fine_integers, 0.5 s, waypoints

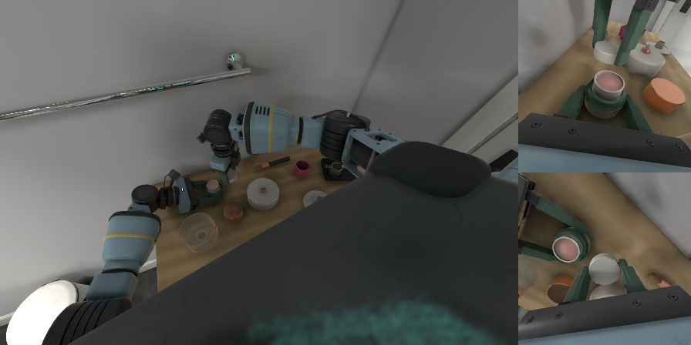R 532 -146 61, 1 0 -100, 67 -74 1, 49. L 529 -75 14, -7 -92 -39, -100 8 0, 61. Base. Head -30 52. Camera 137 -38 581, 53 -31 -79, -50 -86 0
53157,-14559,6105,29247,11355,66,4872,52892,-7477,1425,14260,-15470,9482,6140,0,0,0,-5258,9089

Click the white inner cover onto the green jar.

52853,-8172,7301,28909,12280,8,3891,52895,-7485,1430,14263,-15470,9479,5147,-9,6,-2,-5255,9089
